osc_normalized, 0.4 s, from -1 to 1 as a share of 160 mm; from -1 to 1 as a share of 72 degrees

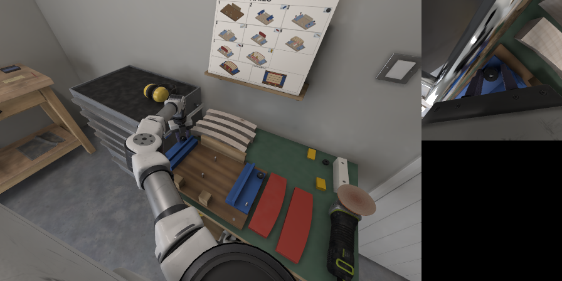R 782 408 42, 0 0 -100, 70 -72 0, 38. Base. Head 22 45. Camera 245 31 663, 66 27 -71, 37 -93 0

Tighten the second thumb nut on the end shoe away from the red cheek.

[-0.003, 0.000, 0.000, 0.004, 0.001, 0.610, 0.30, 0.000, 0.000, 0.000, 0.000, 0.000]
